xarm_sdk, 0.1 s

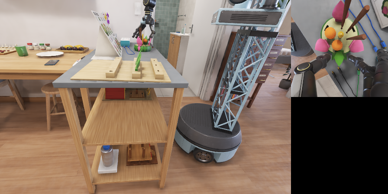R 690 -61 948, 1 15 -99, 100 -10 -1, 53, tips 0 -39 176, 30 114 166, 0 37 178, -30 113 166. Base. Camera 262 1193 1072, 27 -83 -48, -94 -33 5
arm.set_servo_cartesian([690.5, -60.7, 947.7, -179.7, -8.6, 84.4])
arm.set_gripper_position(298)
arm.move_thumb(0.0, -39.4, 175.5)
arm.move_index(30.3, 113.9, 165.6)
arm.move_middle(0.0, 37.2, 178.1)
arm.move_ring(-30.3, 113.0, 166.1)
base.move(0.0, 0.0, 0.0)

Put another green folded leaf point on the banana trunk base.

arm.set_servo_cartesian([689.8, -66.4, 979.4, -179.6, -8.6, 84.4])
arm.move_thumb(0.0, -39.9, 175.6)
arm.move_index(30.3, 123.7, 157.4)
arm.move_middle(0.0, 38.4, 178.1)
arm.move_ring(-30.3, 123.6, 158.0)
base.move(0.1, 0.0, 0.0)
